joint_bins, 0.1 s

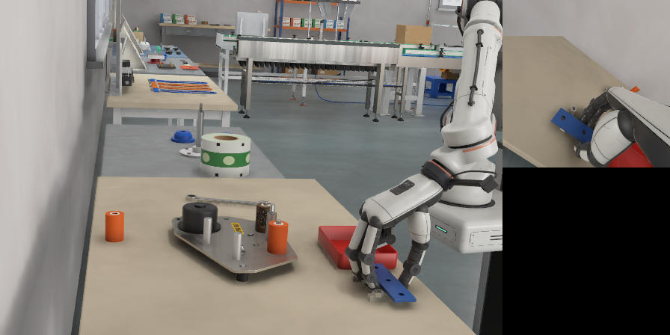R joints -53 27 102 -66 50 85, 529 434 872, 3 1 -100, 99 -14 3, 40, tips 22 35 176, 34 96 178, 9 96 178, -14 61 80, -31 59 73. Torso joints 468. Base. Camera 1187 1467 1347, -34 -91 -23, -94 33 6

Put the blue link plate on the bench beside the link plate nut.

128 128 128 128 128 128 106 128 124 128 128 132 128 128 132 128 128 127 131 128 129 130 128 128 128 128
